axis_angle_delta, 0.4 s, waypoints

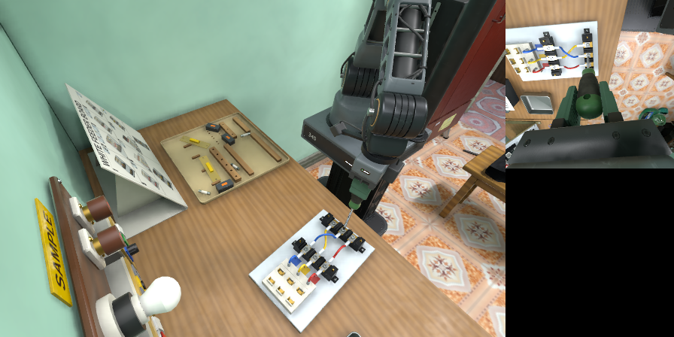R 367 266 1020, -2 -3 -100, -98 -22 3, 31. Base. Camera 796 447 1484, -41 -56 -72, -81 58 0

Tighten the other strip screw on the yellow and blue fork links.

position: -0.2 0.0 0.1; rotation: -0.01 0.00 1.00 55.9; gripper: 2.2
base: 0.0 0.0 0.0
